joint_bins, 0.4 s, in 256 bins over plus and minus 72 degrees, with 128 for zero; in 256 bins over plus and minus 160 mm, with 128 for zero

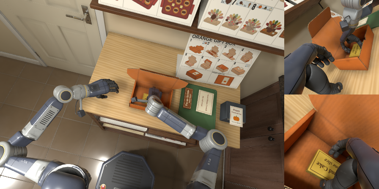R joints 14 70 -89 83 34 -75 73, 559 5 941, 1 0 -100, 100 2 1, 63, tips 15 7 124, 24 85 125, 6 86 126, -10 40 66, -22 39 59. L joints 81 73 -86 102 116 -48 -49, 485 217 1062, 25 -34 -90, -53 73 -43, 53, tips 15 -13 125, 21 -81 125, 4 -81 125, -13 -81 122, -28 -84 109. Torso joints 632. Base. Camera 207 63 1876, 36 -1 -93, 23 -97 9

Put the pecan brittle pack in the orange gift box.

137 139 137 143 142 119 118 155 128 128 128 128 128 128 128 127 128 128 128 128 129 128 128 128 128 128 128 128 128 129 141 128 128 128 128 128 128 128 128 128 128 128 128 128 128 128 127 128 128 128
